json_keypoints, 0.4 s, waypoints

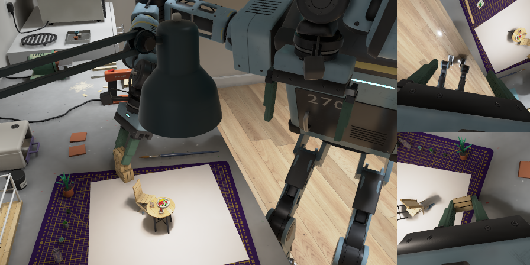R 462 -442 71, 44 -17 -88, -37 -93 0, 35. L 431 -30 281, 0 0 -100, 0 -100 0, 110. Camera 955 86 593, -71 -44 -55, -52 85 -1
{"right": {"points": [408.5, -420.9, 176.2, 471.7, -416.0, 70.6, 451.5, -467.4, 70.6]}, "left": {"points": [431.0, -29.7, 400.9, 431.0, -94.7, 280.9, 431.0, 35.3, 280.9]}}

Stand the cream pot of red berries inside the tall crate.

{"right": {"points": [407.3, -420.8, 178.3, 473.0, -408.9, 72.6, 447.5, -474.0, 72.6]}, "left": {"points": [431.1, -29.7, 400.9, 431.1, -94.7, 280.9, 431.1, 35.3, 280.9]}}
